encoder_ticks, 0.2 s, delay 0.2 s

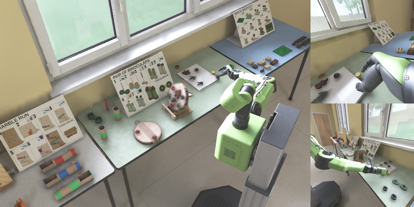R joints -22 77 66 -10 151, 462 -728 76, 78 6 -62, 16 -98 11, 23, tips 15 20 124, 15 73 125, 6 44 74, -10 41 66. Torso joints 558. Base. Camera -182 912 1480, 43 -57 -70, -83 -56 -6
1798,2920,2798,1935,3768,23,15,20,124,15,73,125,6,44,74,-10,41,66,558,0,0,2048

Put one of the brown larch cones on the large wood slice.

1822,2877,2768,1945,3837,23,15,20,124,15,73,125,6,44,74,-10,41,66,558,0,0,2048
